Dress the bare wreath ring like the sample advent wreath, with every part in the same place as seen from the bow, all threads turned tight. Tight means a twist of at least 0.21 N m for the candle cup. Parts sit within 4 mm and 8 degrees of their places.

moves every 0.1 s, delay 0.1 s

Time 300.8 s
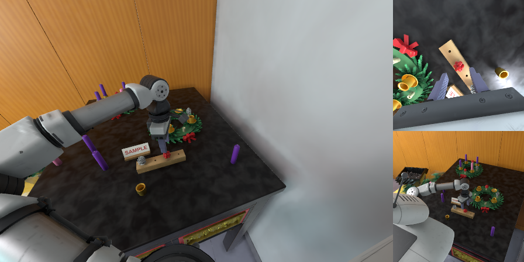C538 R466598345500600499501499400050e412549274 E482538

R499500500500500500500
R499501500
R499508500
R499516500
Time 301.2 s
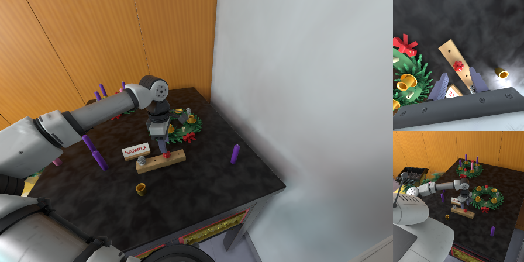C538 R465599345500600499501499400050e411550274 E482538

R499522500
R499523500
R500521500
R500517500
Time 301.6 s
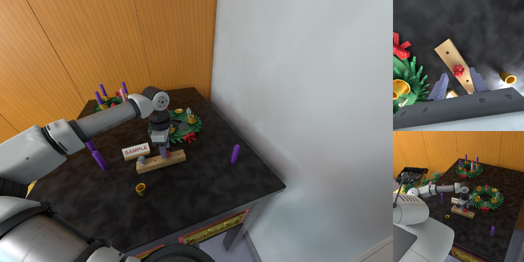C538 R465608345500600499501499400050e410554274 E482538

R500510500
R500504500
hold
R500500500500500499494
hold
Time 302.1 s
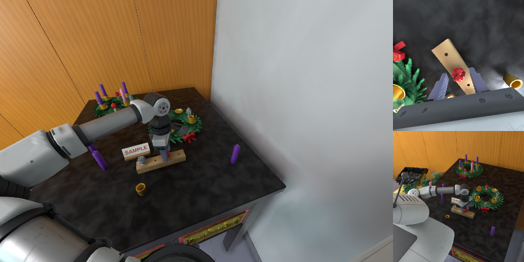C538 R465610345500600499501499400050e410555275 E482538

R500500500500500500500
R500500500500500500494
R500500500500500500494
R500500500500500500494
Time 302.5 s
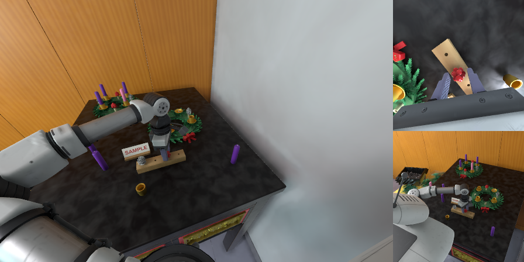C538 R465610345501600499501499400041e409555274 E482538

R500500500500500500494
R500500500500500500494
R500500500500500500494
hold
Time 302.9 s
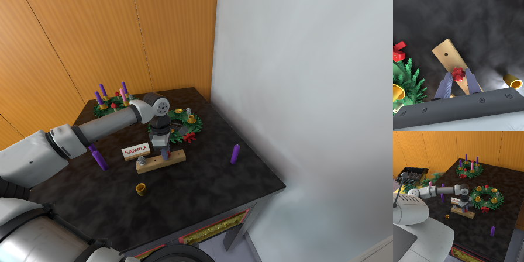C538 R465610345501600499501499400031e409555274 E482538

hold
R500500500500500500494
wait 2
R500486500
R501472503
R505463516500497500500
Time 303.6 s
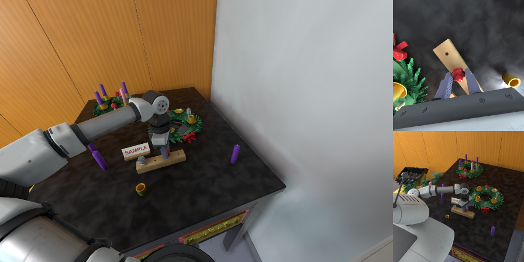C538 R465605346501600499501499400031e410553274 E482538

R510466532500495500500
R514476545500493500500
R516489552500492500500
R517497556501491500500
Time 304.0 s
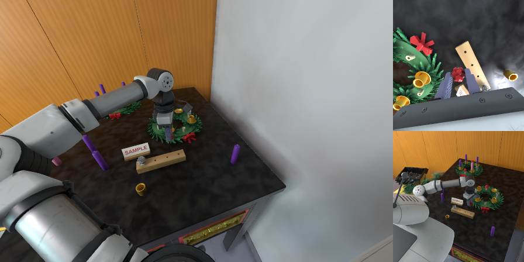C538 R469595359501600498509498400031e416548284 E482538

R518500557501491500500
R517502556501492500500
R516504553501493500500
R513509542501494500500
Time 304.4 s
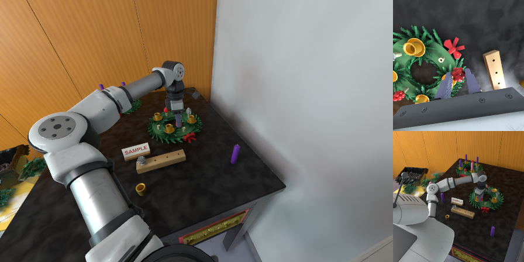C538 R476595382501600498521498402031e430548303 E482538

R509512529501494500500
R504510515
hold
R499501501
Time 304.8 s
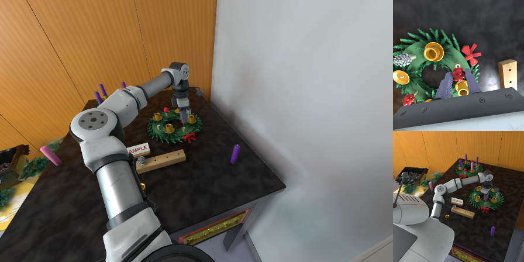C538 R480599393501600499527499404031e439552313 E482538

hold
R499501500
R500505500
R500509501500500501500
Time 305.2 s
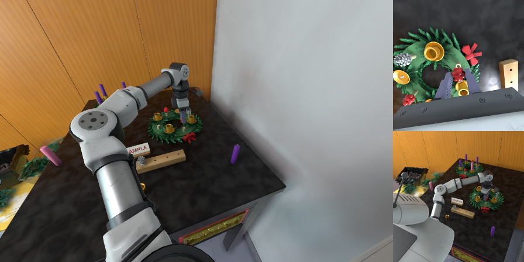C538 R479599393501600499527499404031e439552313 E482538

R500511501
R500511500
R500510499
R499510500
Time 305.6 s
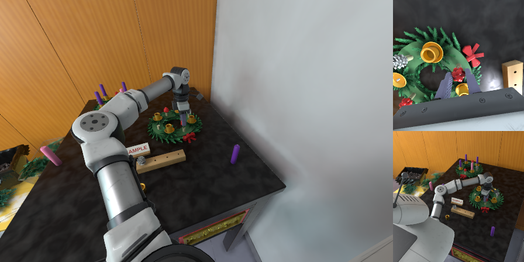C538 R479603393500600499527499404031e439553313 E482538

R500510500
R500510500
R500506500
hold
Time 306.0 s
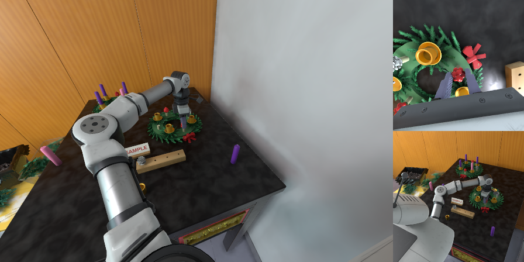C538 R479607393500600499527499404031e438555313 E482538

hold
R500500500500500500510
hold
hold
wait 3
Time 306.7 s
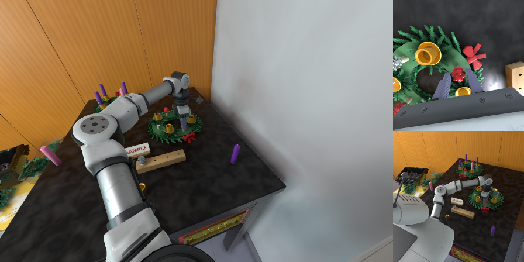C538 R479607393500600499527499404041e438555313 E482538

hold
hold
R500488499
R498477496500500500509
R490472485500499500500
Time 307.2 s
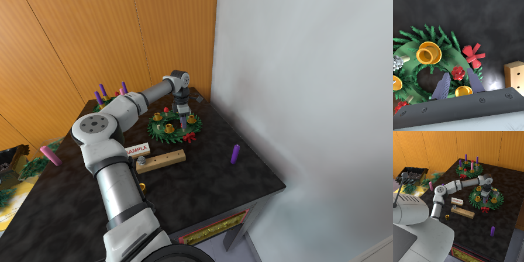C538 R479603392500600499527499404041e438553312 E482538

R480475471500498500500
R473483461
R471490458500498500500
R471496457499498500500
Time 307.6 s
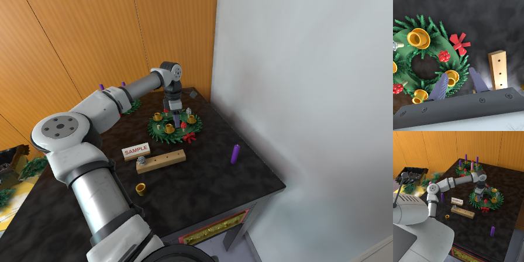C538 R471596380500600500529500404050e430549304 E482538

R471497456499498500500
R471497455499498500500
R471497456
R470497456499498500500
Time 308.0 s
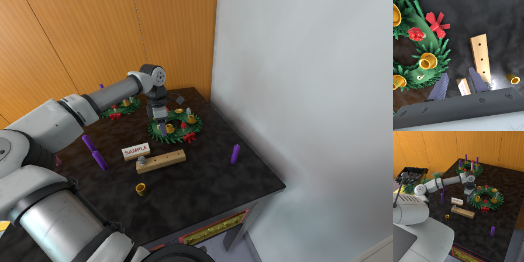C538 R458594360500600500532499405050e416547281 E482538

R470498456499498500500
R471499457
R473501459500499500500
R479506468500498500500
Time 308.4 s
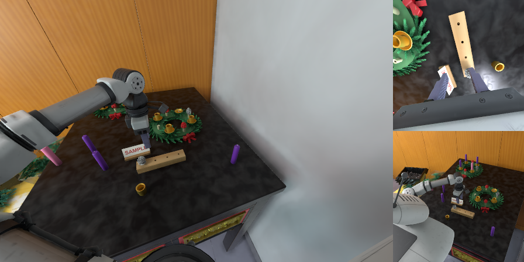C538 R446593342500600500534500406050e409548261 E482538

R485510478
R493507490
R497503497
R500500500
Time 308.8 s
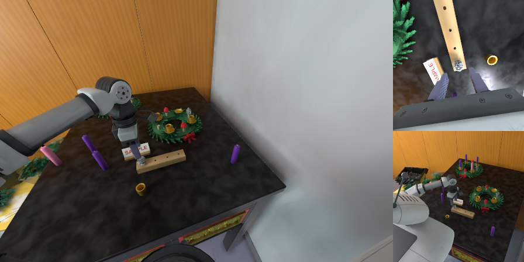C538 R442596337501600500535499406050e407550254 E482538

hold
R500501500
R500509500
R501518500
R501525500
R500527500
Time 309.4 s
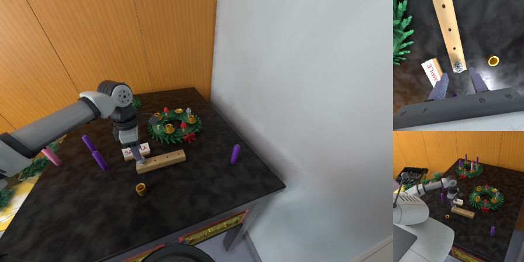C538 R442599337501600499535499406050e406551255 E482538

R500525500
R500520500
R500512500
hold
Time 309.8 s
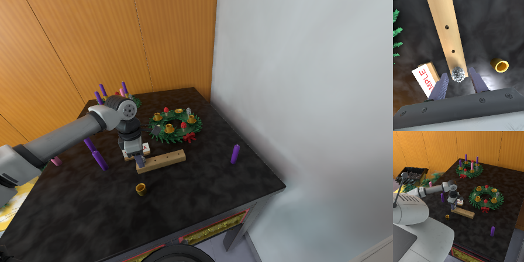C538 R442610336501600499535499406050e405556255 E482538

hold
R500500500500500500494
hold
hold
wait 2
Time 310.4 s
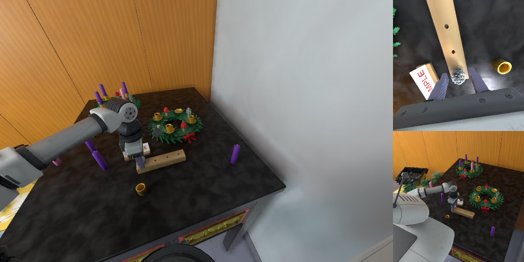C538 R442611337501600499535499406050e404556255 E482538

R500499500500500500494
hold
R500500500500500500494
hold
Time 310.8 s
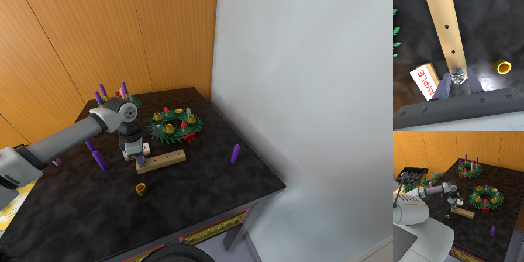C538 R442610337501600499535499406032e405556255 E482538

R500500500500500500494
hold
hold
hold
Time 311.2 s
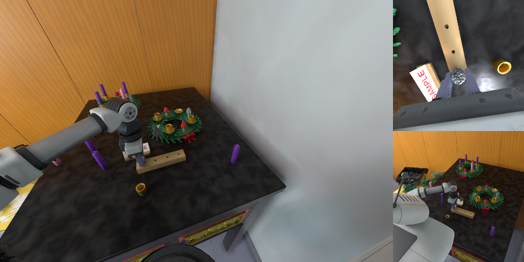C538 R442610337501600499535499406029e405556255 E482538

R500500500500500500496
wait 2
R500487500
R500472501
R500459508
R501455517
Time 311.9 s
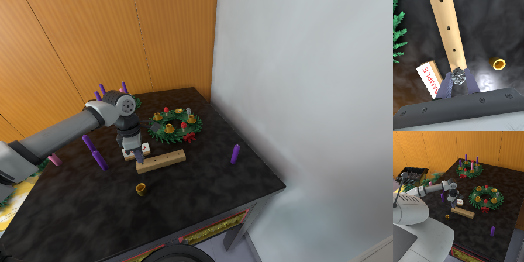C538 R442603337501600500535499406029e405554255 E482538

R502462532
R503473544
R503487553
R502495556
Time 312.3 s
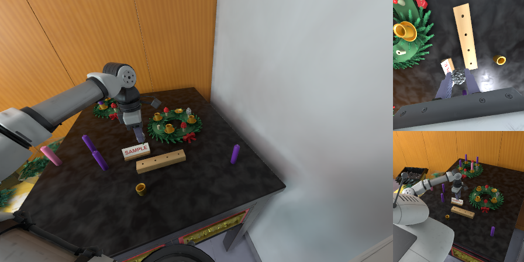C538 R443589351501600499535499406029e410547266 E482538

R502500556
R502501556
R503502557
R503504556
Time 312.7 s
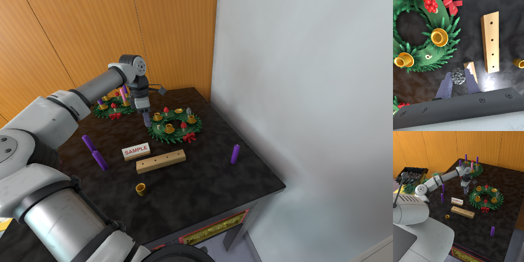C538 R444588374501600499535498406029e419547287 E482538

R502510554501500500500
R501518549
R501524534
R500525518
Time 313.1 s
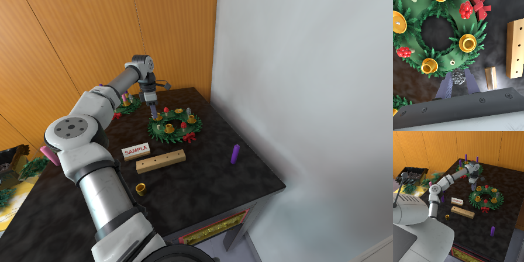C538 R445595396501600499535498406029e434553309 E482538

R499517507
hold
hold
hold
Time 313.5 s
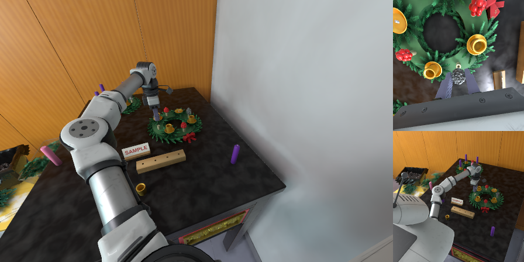C538 R445599398500600499535499406029e434556310 E482538

R499505500
R499509500500500501500
R500511500
R500510500
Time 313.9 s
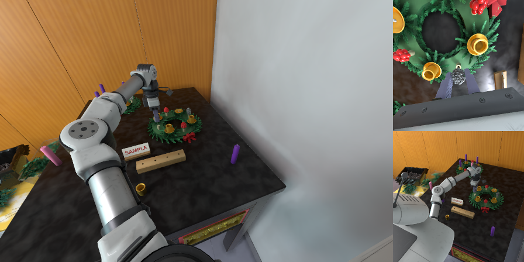C538 R445602398500600499535500406029e433557310 E482538

R500510499
R500510500
R500510500
R500510500
